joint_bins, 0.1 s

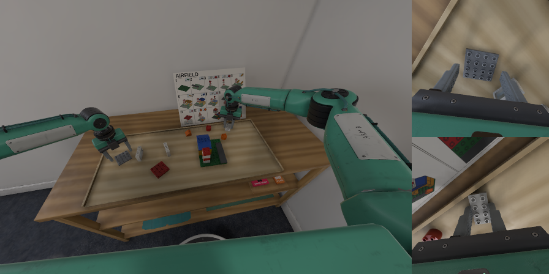R joints 90 26 -108 66 -82 74 -121, 732 -195 20, 0 0 -100, -34 -94 0, 31. L joints 92 61 -106 104 88 -77 80, 559 361 43, -1 0 -100, 61 -80 -1, 77. Torso joints 539. Base. Camera 136 -6 570, 68 -6 -73, -9 -100 0

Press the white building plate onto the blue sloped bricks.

131 129 128 132 127 129 132 46 128 128 128 128 128 128 128 178 128 128 128 128
